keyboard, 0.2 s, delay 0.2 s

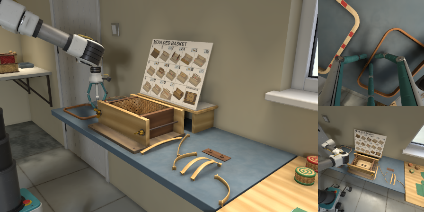R -357 468 1560, 0 100 0, -73 0 -69, 30, tips 0 -22 200, 18 11 199, -18 10 200. Base. Camera 483, 0 28 96, 100 0 0

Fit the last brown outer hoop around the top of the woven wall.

> x10 thumb 0 4 0 index -3 -2 0 middle 4 -3 0
